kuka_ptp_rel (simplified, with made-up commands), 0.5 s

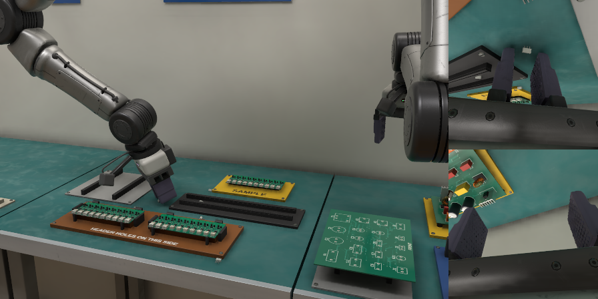R joints -31 4 -3 138 -1 -99 20, 215 -239 953, 13 -4 -99, 26 97 0, 94. L joints -3 60 -85 118 -16 -44 52, 92 240 822, 24 -24 -94, 72 69 0, 22. Torso joints 540. Base. Camera -724 -172 1186, 91 31 -28, 32 -95 0

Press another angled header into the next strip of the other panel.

L: PTP_REL {A1 -4.70, A2 1.25, A3 4.05, A4 5.15, A5 -2.81, A6 -5.60, A7 8.70}
L: GRIP(19.3)
